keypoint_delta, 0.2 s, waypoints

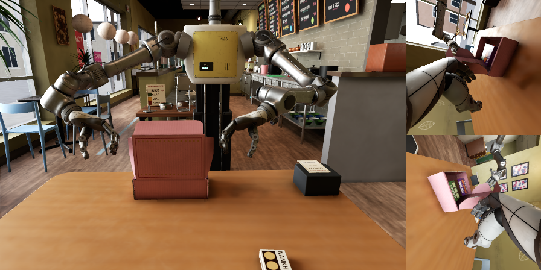R -329 274 755, 26 78 -57, 96 -13 25, 63, tips 12 12 134, 25 91 136, 7 90 136, -11 91 131. L 114 275 764, -23 78 -58, 97 13 -21, 60, tips 13 -14 134, 25 -90 136, 7 -91 135, -11 -91 131. Base. Camera 1193, 0 28 96, 100 0 0

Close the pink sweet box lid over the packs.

R504488486505519529497505510t500501500i500499500m500500500r500500500 L496487486501521527493504511t500504500r500500500 B500500500
